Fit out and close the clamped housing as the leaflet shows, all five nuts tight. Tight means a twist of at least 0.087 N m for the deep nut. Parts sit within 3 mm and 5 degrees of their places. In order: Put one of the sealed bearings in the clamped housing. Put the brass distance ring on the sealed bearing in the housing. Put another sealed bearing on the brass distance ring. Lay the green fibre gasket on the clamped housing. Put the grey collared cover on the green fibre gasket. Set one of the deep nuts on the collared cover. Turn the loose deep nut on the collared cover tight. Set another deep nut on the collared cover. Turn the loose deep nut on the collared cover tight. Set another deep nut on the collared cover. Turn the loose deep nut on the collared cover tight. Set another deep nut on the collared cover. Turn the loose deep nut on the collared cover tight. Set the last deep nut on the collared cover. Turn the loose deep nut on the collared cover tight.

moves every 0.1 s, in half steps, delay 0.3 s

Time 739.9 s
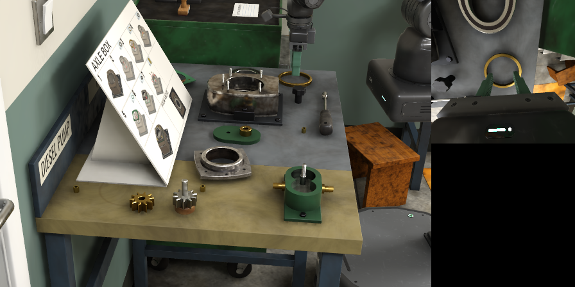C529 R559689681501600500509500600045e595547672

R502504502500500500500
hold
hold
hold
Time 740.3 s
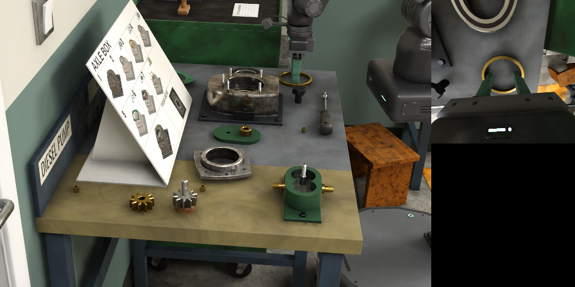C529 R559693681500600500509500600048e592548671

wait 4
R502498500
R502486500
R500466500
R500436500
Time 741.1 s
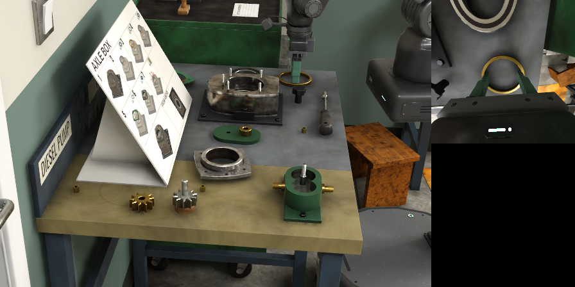C529 R559692681500600500509500600062e592548671

R499412496
R491402488
R480404474
R461424453
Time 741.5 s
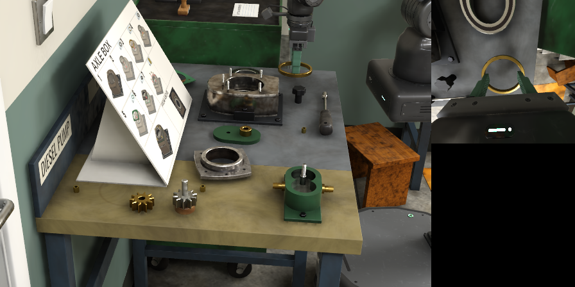C529 R558677680500600500509500600062e605542673

R446448436
R435474424
R432492420
R432498418
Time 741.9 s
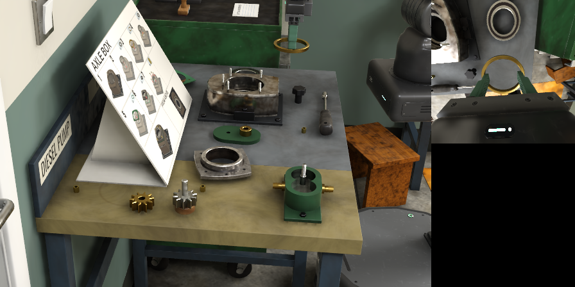C529 R550663671500600500509500600062e615539673

R434498418
R434500420
R435504424
R445510434
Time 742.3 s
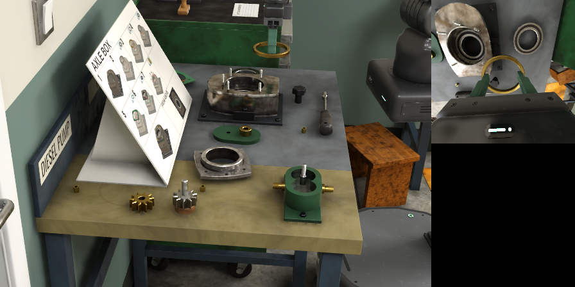C529 R533662650500600500509499600062e604543664

R459514449
R475516468
R489514486
R497508496
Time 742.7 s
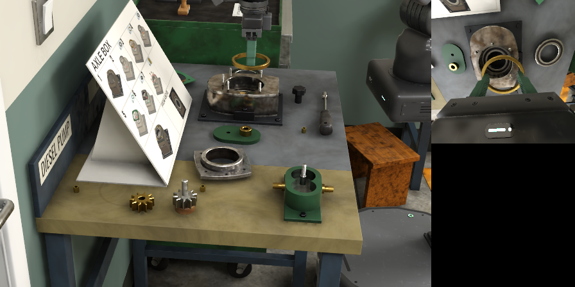C529 R523665638501600501509499600062e594550656

hold
hold
hold
hold
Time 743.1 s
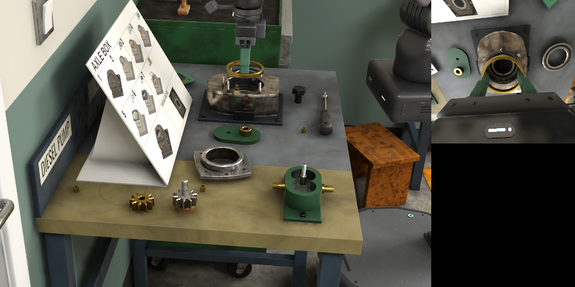C529 R521667636500600500509500600062e592552654

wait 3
R504510501
R504524501
R502534502
R502534502
R502528502
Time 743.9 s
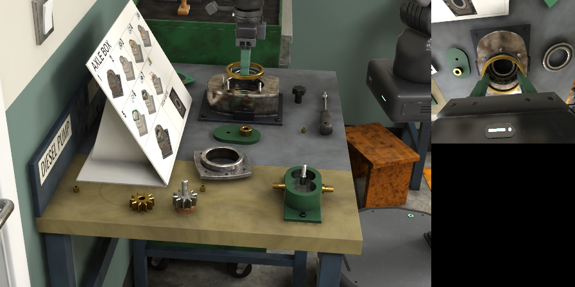C529 R521671636500600500509500600062e591553653

R502524502
R502530502
R502536502
R502530502
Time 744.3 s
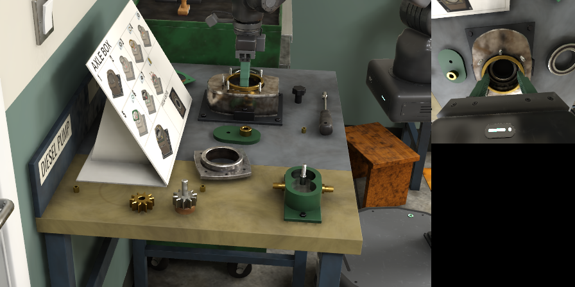C529 R521677636500600500509500600062e588555652

R502518500
R502508502
hold
hold
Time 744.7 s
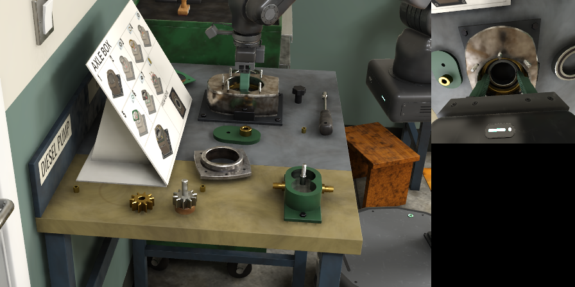C529 R521684635500600500509500600062e584558650

hold
R502500502500500500490
R502500502500500500490
R502500502500500500490
hold
R502500502500500500495
hold
R500496502
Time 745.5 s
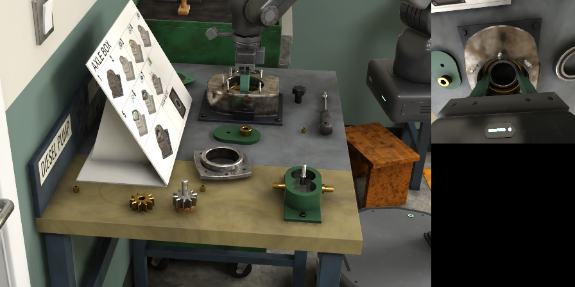C529 R521684636500600500509500600052e584558650

R500484502
R502468502
R502442502
R502422508500500500477
R503422534
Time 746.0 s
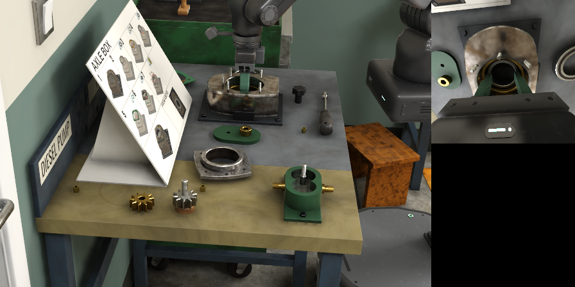C529 R521681636500600500509500600049e586557651

R505436564
R508460588
R509482598
R509496602
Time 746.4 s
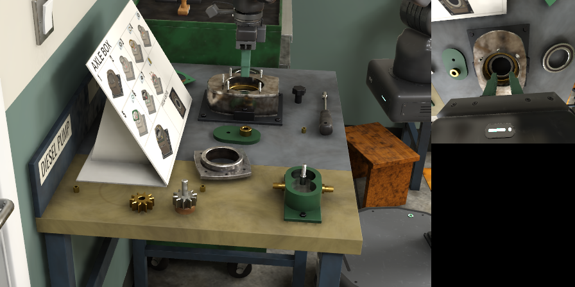C529 R522665643500600500509500600026e594550658

R509502602
R510518598
R508536588
R505554564
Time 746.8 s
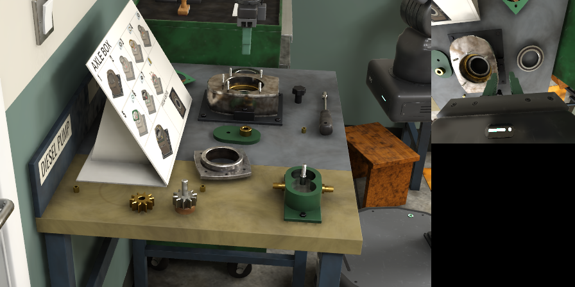C529 R523663665500600500509500600026e596547668

R504564540
R504556520
R502540508
R502522502
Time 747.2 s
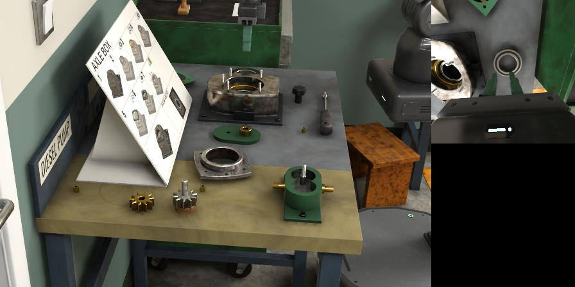C529 R524673679500600500509500600026e589550673

R502510500
hold
R502500500
hold
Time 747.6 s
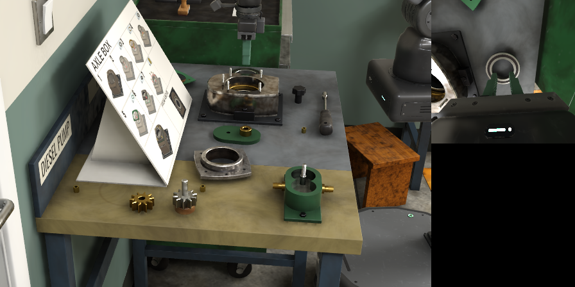C529 R524681681500600500509500600026e585552673

hold
R502508500
R502520502
R502532502
R502538500
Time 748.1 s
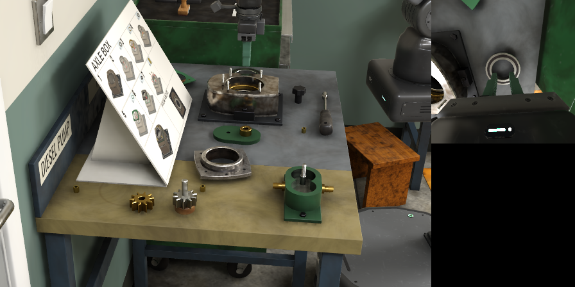C529 R524682681500600500509500600026e584553673

R502534500
R502526500
R502516502
R502508500500500500527
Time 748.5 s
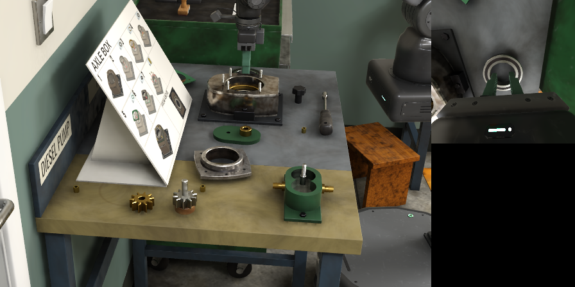C529 R524689681500600500509500600026e579557672

R502506500
hold
hold
R502500502
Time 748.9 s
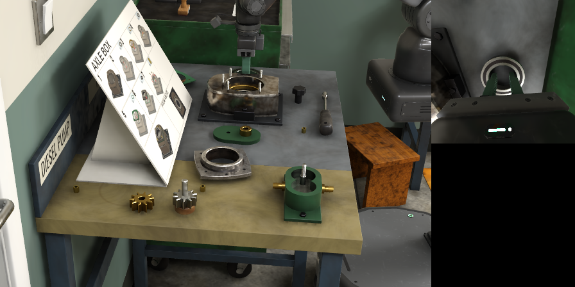C529 R524692681500600500509500600026e577558672

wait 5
R502498500
R502486500
R502466500
R502436500
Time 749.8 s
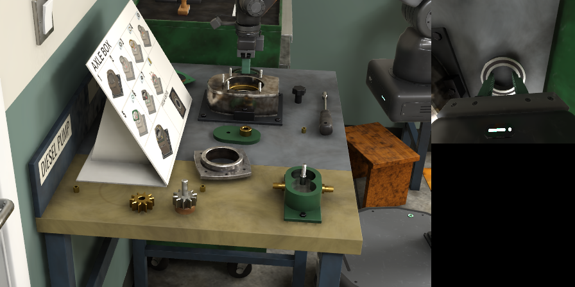C529 R524692681500600500509500600039e577558672

R502412498
R499400486
R497402468
R496420442
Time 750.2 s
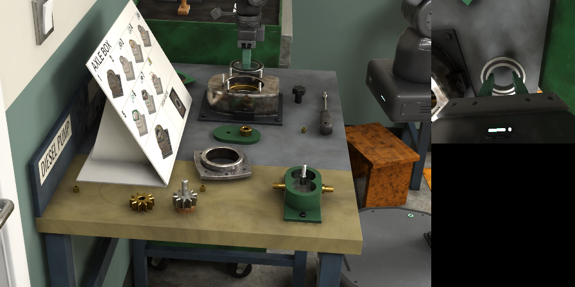C529 R525680680500600500509500600039e585552673

R495442419
R494468405
R493486397
R493498397
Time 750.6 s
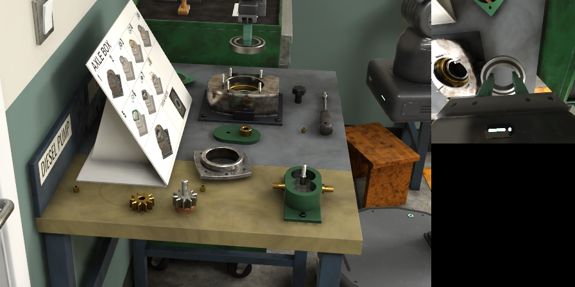C529 R524663668500600500509500600039e596547669

R493502401
R496506415
R497512435
R498516462
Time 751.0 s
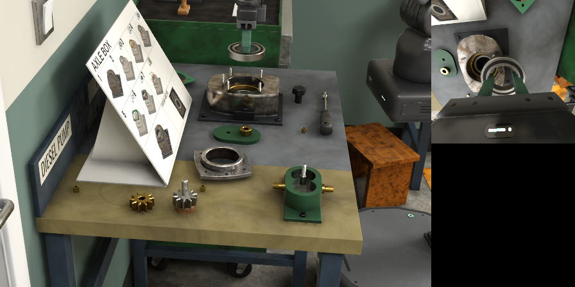C529 R522662646501600501509499600040e595549660

R501514484
R501506496
hold
hold
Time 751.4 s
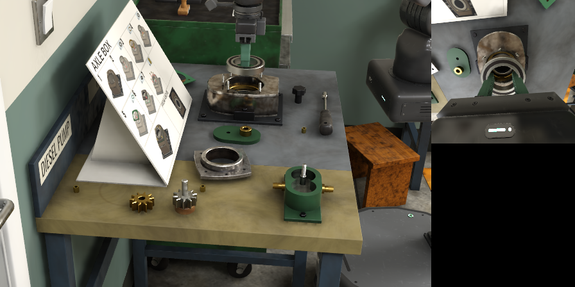C529 R521666636501600501509499600040e592551654

hold
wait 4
R502508502
R502520502
R502530502
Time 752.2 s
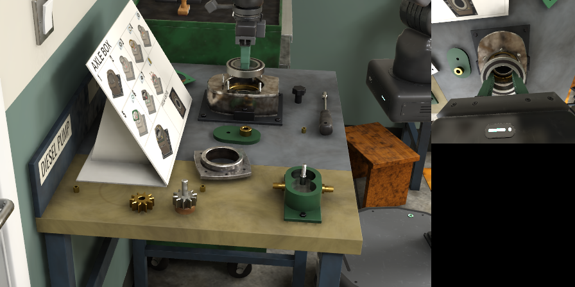C529 R521667636500600500509500600040e592552654

R502532502
R502526502
R502520502
R502520502
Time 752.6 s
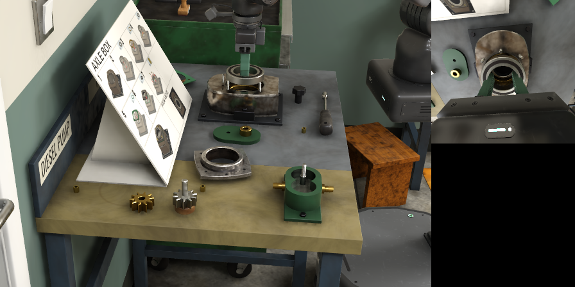C529 R521673636500600500509500600040e589554653

R502524502
R500520502
R500514502
hold
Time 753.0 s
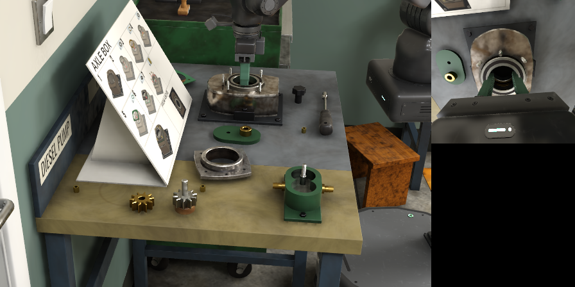C529 R521679636500600500509500600040e586556651

R502500502
hold
hold
hold
hold
R502500502500500500490
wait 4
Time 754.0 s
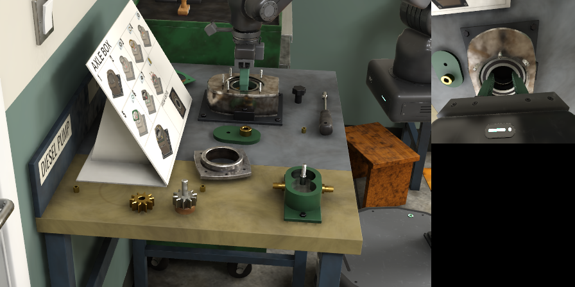C529 R521681636501600500509500600040e585557651

hold
R502492500
R502478500
R499454504498502502532
R494428509
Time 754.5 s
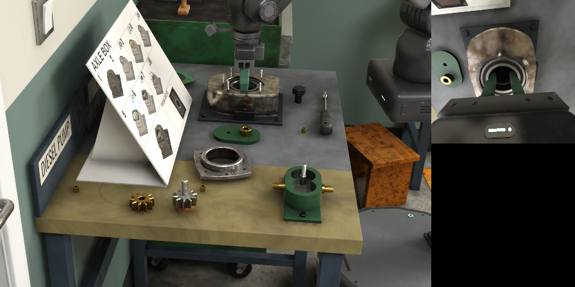C529 R521681636501600500509500600030e585557651

R476422521500510500500
R449440539500524498500
R430466556500532500500
R423486561500534500500
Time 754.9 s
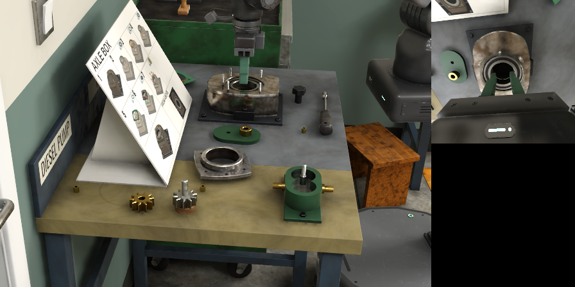C529 R519667638500600500513500599048e590553655

R421494562500536500500
R419498562500538500500
R421498564500536502500
R421500564500536502500
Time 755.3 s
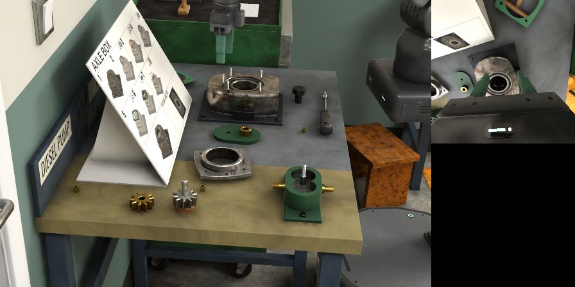C529 R504663648500600499534500594062e581558660

R423506561500536500500
R425518559502536500500
R433536551502532502500
R451558537500522502500
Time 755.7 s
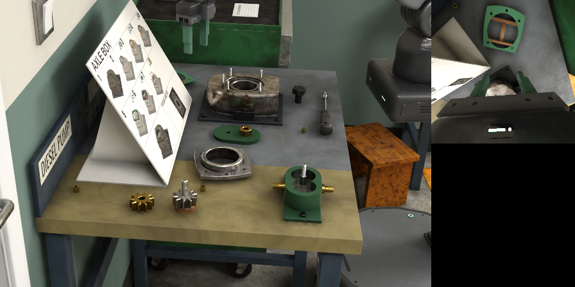C529 R484663664500600499562500578062e568567665

R470564525500512502500
R486554511
R497536505500502500500
R502520502
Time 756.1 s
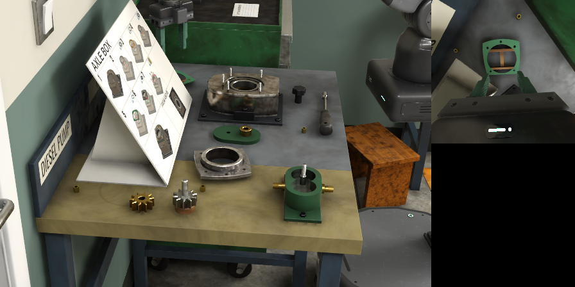C529 R472673672501600500575500566062e557580668

R502508500
hold
hold
hold
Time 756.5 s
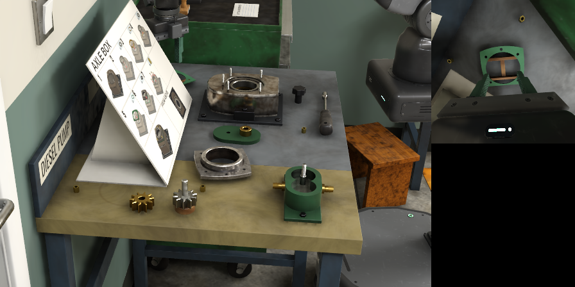C529 R471681673501600500576499565062e555583669

R502512500
R502528500
R502538500
R502538500
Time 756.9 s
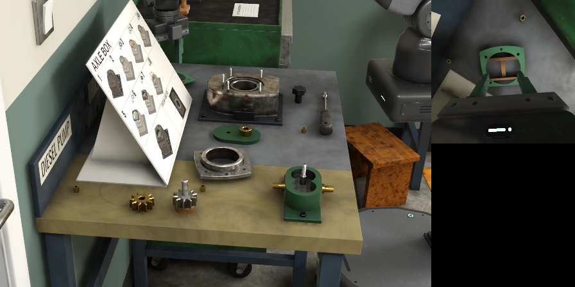C529 R471683673501600500576499565062e555584668

R502528500
R502516500500500502520
R502506502
R502502502
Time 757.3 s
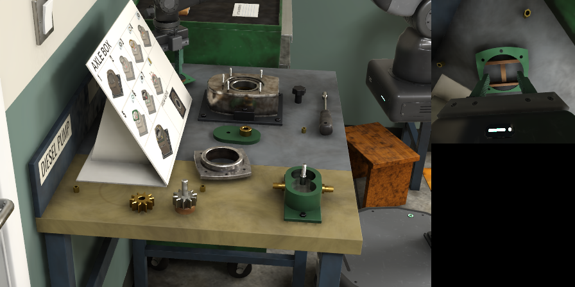C529 R471690673501600500576499565062e553587668

hold
hold
hold
hold
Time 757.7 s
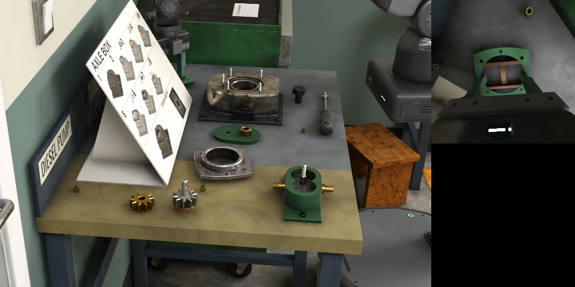C529 R471691673500600500576500565076e553587668

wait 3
R502498500
R502486500
R502470500498498500500
R502442500498488500500
R506418501500472500500
R514406497500448500500
R527412494500430500500
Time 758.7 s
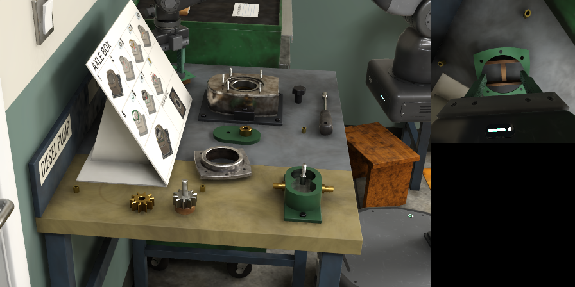C529 R471684673500600500573500568076e555584668

R550432487500422500500
R572454481500424500500
R585476466500450500500
R588492451502478500500
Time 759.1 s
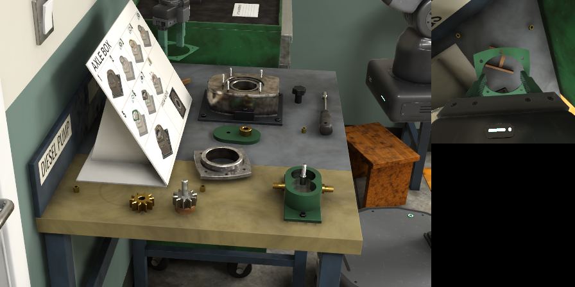C529 R479665671500600500526500597076e564572669

R586498441
R580500434
R577500431
R575500427
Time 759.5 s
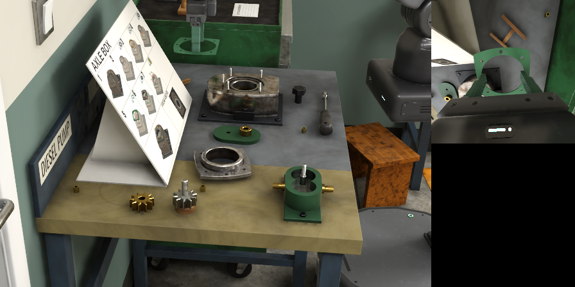C529 R498663659500600501509500600076e577559665

R569500428
R564504433
R552510448
R539514463
